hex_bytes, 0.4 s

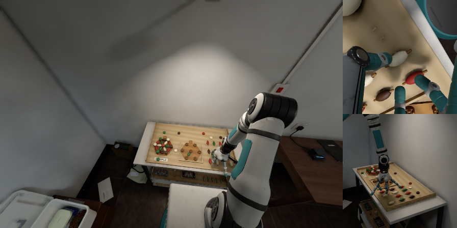R 361 886 374, -1 100 0, -99 -1 14, 48, tips 0 -32 146, 113 -37 129, 19 26 147, -19 26 146, -112 -36 129. Base. Camera 954, 0 71 70, 100 0 0

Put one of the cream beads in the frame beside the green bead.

80E78F8298127FD7C4B24800800800800800800800800800800800800800800800800800800
